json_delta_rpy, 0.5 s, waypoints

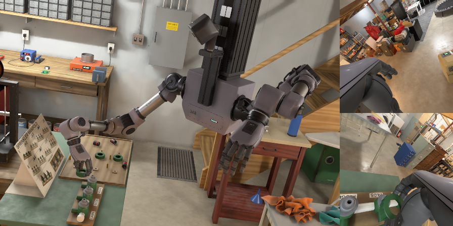R 476 -377 168, 0 0 -100, 0 100 0, 51, tips 15 14 124, 23 80 125, 5 79 125, -12 43 56, -28 40 51. L 593 425 634, 0 0 -100, -100 0 0, 96, tips 15 12 123, 26 -105 124, 5 -106 125, -16 -106 122, -40 -102 103. Base. Camera 1551 845 1148, -76 -54 -36, -62 77 16

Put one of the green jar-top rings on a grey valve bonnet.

{"right": {"position": {"x": -0.2, "y": 0.0, "z": 0.1}, "grip": 0.38, "thumb": {"thumb_x": 1.0, "thumb_y": 22.0, "thumb_z": -4.0}, "index": {"index_x": -0.9, "index_y": -12.1, "index_z": -2.2}, "middle": {"middle_x": 0.0, "middle_y": -11.0, "middle_z": -3.2}, "ring": {"ring_x": 0.2, "ring_y": -0.8, "ring_z": 0.7}, "little": {"little_x": 0.2, "little_y": 0.1, "little_z": -0.1}}, "left": {"position": {"x": -0.1, "y": 0.1, "z": 0.1}}, "base": {"forward": 62.6, "left": 97.8, "turn_left": 0.0}}
